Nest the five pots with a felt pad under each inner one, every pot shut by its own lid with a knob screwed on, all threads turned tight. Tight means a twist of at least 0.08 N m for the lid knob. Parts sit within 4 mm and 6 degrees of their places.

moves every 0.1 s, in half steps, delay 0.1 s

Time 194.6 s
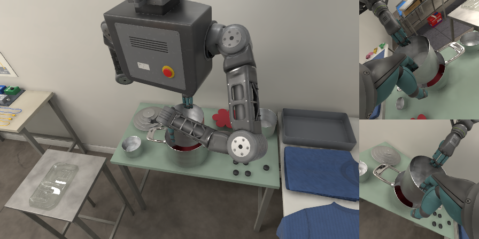C545 R474719436496599488529513595056t515511624i521583625m504582625r487583621e538651361 L491720499502599513520487597057t515489625i521417625m503418625r487416621e411674513

Ri500490499
hold
R492500487 L504498514m501505499
R487514489496500501500 L498516514499498497500
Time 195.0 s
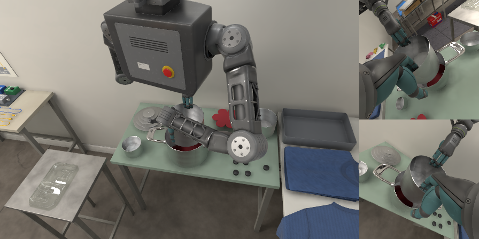C545 R474719436496599488529513595057t515511624i521584625m504583625r487583622e538651361 L491720499502599513520487597056t515489625i521418625m504418625r487416622e411674513

R482532490m500494498 L493538517498498499500
R484558491495500503500r500491499 L493564517m500505500
R491578489i501489499 L500580513501496498500
R495592488r501491498 L505590512i500510500
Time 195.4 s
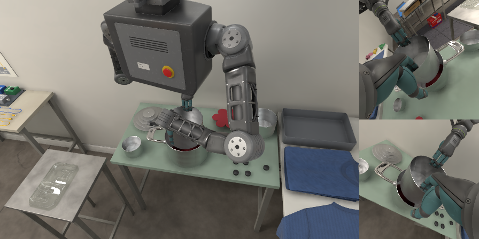C545 R472727437496599486528515595057t515511624i521584625m504583625r487583622e536654364 L489730499501599511521489597056t515489625i521418625m504418625r487416622e409674512

R494594487i500488499m500494499 L506592513
R493594489 L506592514m500504499
R495592488r500492499e490528530 L506590513
R495580488m500494500e493524529 L506576513i500509499
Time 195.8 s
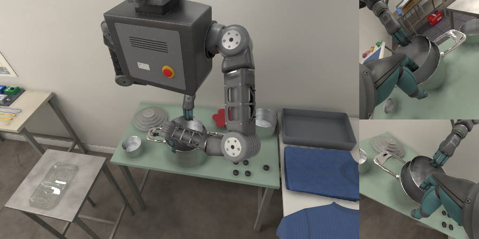C545 R472746437496599486528515595057t515511624i521583625m504583625r488583621e534660369 L489749499502599511520489597056t515489625i521418626m504418625r487417622e413675510

R495562488e493518523 L506558513
R493534489 L506532514
Rr500493499
Rm500495499 Lm499503500
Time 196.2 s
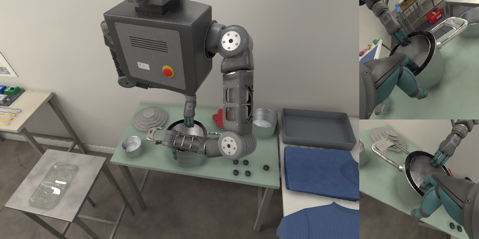C545 R472757437496599486528515595057t515511624i521583625m504582625r488583621e533663373 L489760499502599511520489597056t515489625i521418626m504418625r487417622e415676509

Li500508499
Rm501495499
Lm500503499
Rr500494500 Li500508499
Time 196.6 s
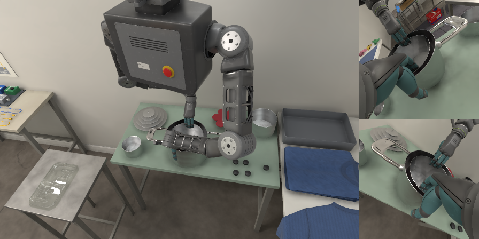C545 R472757437495599486528515595057t515511624i521583625m504582625r488583621e533663373 L489760499502599511520489597056t515489625i521418625m504418626r487417622e415676509

Lm500502499
Ri501488500 Li500507499
R495502488m500496499 L506500513r500510498
R495510488 L506508513
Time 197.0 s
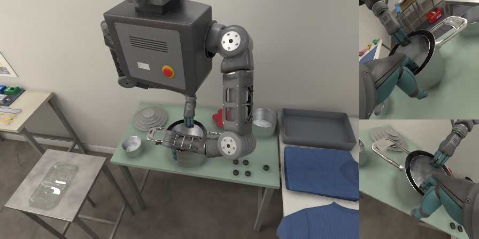C545 R472757437495599486528515595057t515511624i521583626m504583625r488583622e533663373 L489760499502599511520489597056t515489625i521418625m504417625r487417622e415676509

R495516488i500488499 L508514513
R495516490r500494499 L506514514r500510499
R493510489 L506508514
Lm500502500
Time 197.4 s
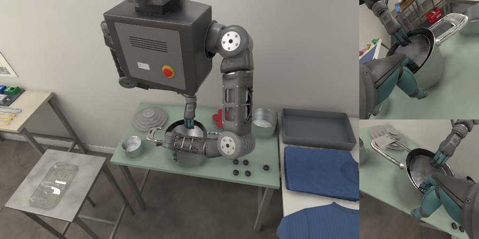C545 R472760437495599486529515595056t515511624i522583626m504582625r488582621e533664374 L489763499502599511520489597056t515489625i521418625m504417625r487416621e417676508

R495504490r500496500 L505500512
R496504492 L502500507i499507500
R497502497m499497500 L501500503
R498502499i499490499r499497500 L500498500i499506500
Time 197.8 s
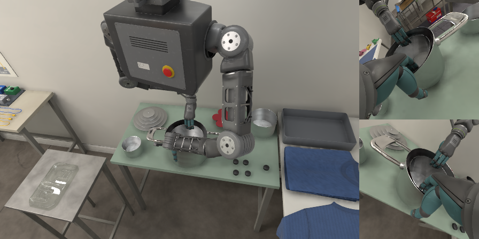C545 R472760437496599486529515595055t515511624i521581626m504581625r488581621e532664374 L489763499502599511520489597056t515489625i521419625m504418625r487418621e416676508

R501502504m500499501r499498500 L500498494i500504500
R502502513m500500501r499499500 L496498486m500499500
R503500516i500494499m500502501r500501500 L497498484i500501500m500498500r500505500
Ri500497499m500503500r501503500 Li500497500r500502500
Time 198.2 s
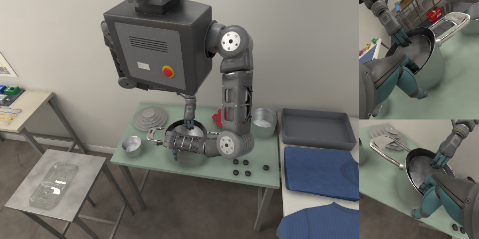C545 R472761439495599485529516595051t515511624i520575625m504580626r487579621e532664375 L488763497502599512520488597053t515489625i521423625m504419625r487424621e415677507

Ri500502500r501504500 Li500495500r500495501
Ri500507501 Li500495500r500492501
Ri500508501
Ri500507501 Lr500496500
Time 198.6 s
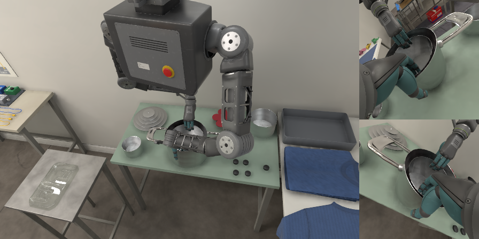C545 R472761440495599485529516595054t515511624i521578625m504583625r488583621e532665375 L488763496502599512519488597056t515489625i521418625m504417625r487419622e415677507

hold
hold
hold
R502476501 L498474499e490500497
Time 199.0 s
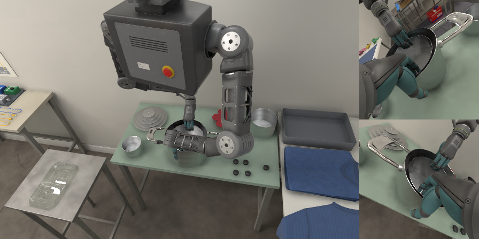C545 R472761440495599485529516595057t515511624i521583626m504583625r488583621e532665375 L488763496502599512519488597057t515489625i521418625m504417625r487417622e415677507

R502450501 L498446499
R500430500 L498426499
R500426500 L500420500
R502430501 L500422500
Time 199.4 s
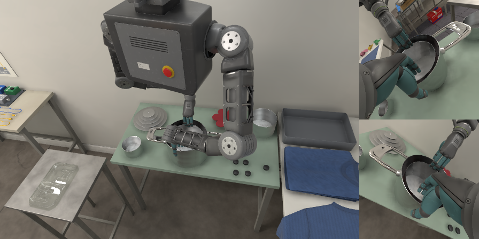C545 R473749440495599485529516595057t515511624i521583626m504583625r488583621e534661371 L488750496503599512519488597057t515489625i521417625m504417625r487417622e410675508

R500440500 L500432500
R500462500501500498500 L498460499
Re503500499 L500484500
hold
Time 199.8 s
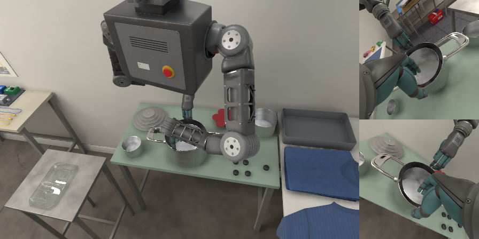C545 R473740440496599485529516595057t515511624i521583626m504583625r488583621e535658368 L488741496503599512519488597057t515489625i521417625m504417625r487417622e408675510

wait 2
Lt500501500i500498501m500501500
Lt500506500i499493501m500511497r500506498
Lt500514500i497485500m501531479r501524489
Lt500518499i495484499m502537461r502541467
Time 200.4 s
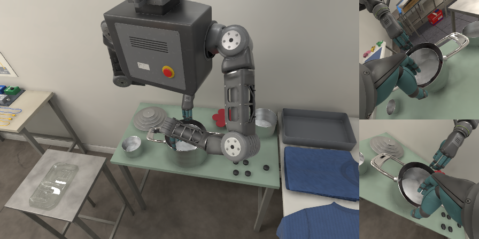C545 R473740440496599485529515595057t515511624i521583626m504583625r488583621e535659368 L488741496502599512519488597059t515492625i520413626m504424623r487420621e409675510

Li496485497m502526456r502535451
Lt500511498i497491498m501510473r502519460
Lm501502490
Lm500500495r501501493
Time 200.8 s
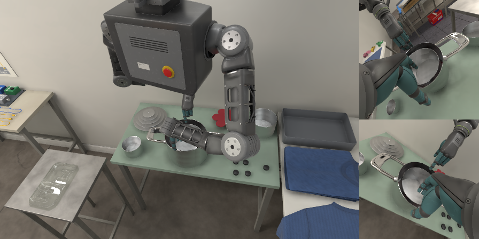C545 R473740440496599485529515595057t515511624i521583626m504583625r488583621e535659368 L488741496502599512519488597069t515510624i515395624m506457578r490461572e409675510

Lr500499495
B500496495
Lm500500499r500499498 B503486482
L503500499 B508471463
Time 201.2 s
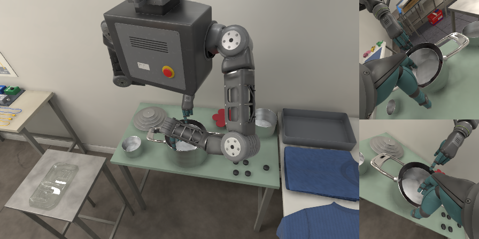C545 R473740440495599485529515594057t515511624i521583626m504583625r488583621e535659366 L489741495502599512520488597072t515512623i515394624m506456574r490460566e411675510

B513458446
B516451436
B518451435
B518457443
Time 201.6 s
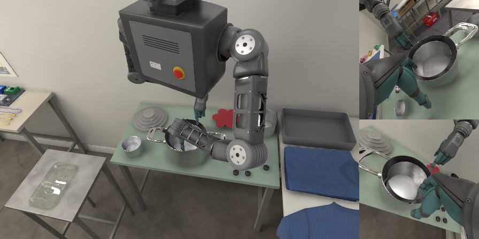C545 R490740436494599486543515589057t515511624i521583626m504583625r488583621e540659354 L514741489505599511534488593072t515512623i515394624m506456574r490460566e441675516

B515469458
B508484477
hold
hold
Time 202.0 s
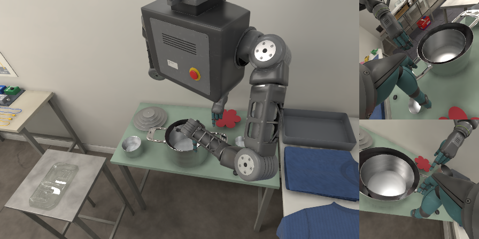C545 R502740434492599487552515584057t515511624i521583626m504583625r488583621e543659348 L531741484506599511544488589072t515512623i515394624m506456574r490460566e457675518

hold
hold
hold
hold
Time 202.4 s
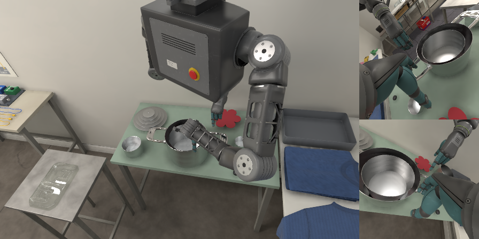C545 R500740434492599487552515584057t515511624i521583626m504583625r488583621e542659349 L530741484505599511543488589072t515512623i515394624m506456574r490460566e456675518

L507508517497476501500t500496501i500502501
L516520537495450503500t500483502i500511502
L522542555493426502500t500484501
L526560563491414501500t500487500i500514500
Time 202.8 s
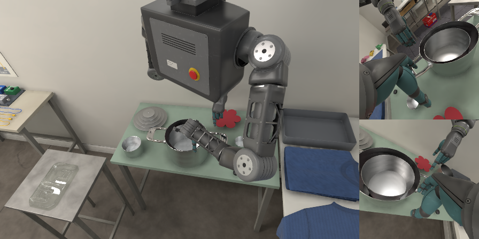C545 R500740434492599487552515584057t515511624i521583626m504583625r488583621e542659349 L531743489502599510523490597059t515503625i515401625m506456574r490460566e453674517

L525580565491410501500t500501500i500502500
L525590565492410499500t500493500i500509500m500500498r500500499
L525596560492414498500t500497500i500501500m501500500r499500500
L523594558493420496500t500489500i500508500m500500499r500500499e507514452
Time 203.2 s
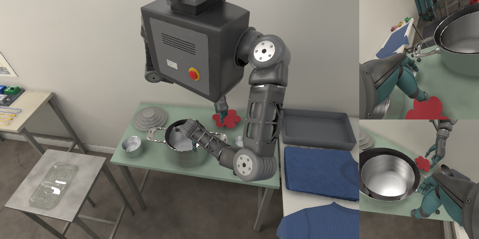C545 R501740434492599487552515584057t515511624i521583626m504583625r488583621e542659349 L536759501498600504463496593046t515494625i515411626m506456573r490460565e450676510

L519578546495436496500t500501500i500501500m500500501r500500501
L513556531499454497500
L507530517501474498500
hold
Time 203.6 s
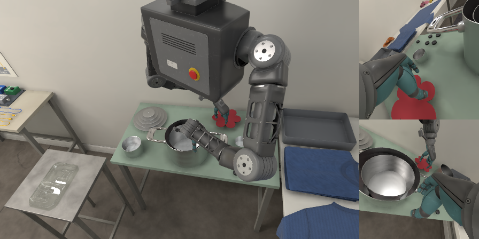C545 R501740434492599487552515584057t515511624i521583626m504583625r488583621e542659349 L539773510499600500429500570042t515492625i515414626m506456574r490460566e453678504

L500502500
hold
hold
L496516505
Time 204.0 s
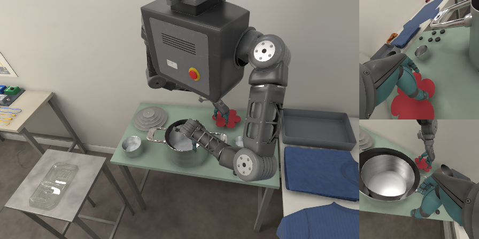C545 R501740434492599487552515584057t515511624i521583626m504583625r488583621e542659349 L539774510500600500428500569043t515493625i515414626m506456574r490460566e453678504

L491532510
L491538510
L496530505
L499524502
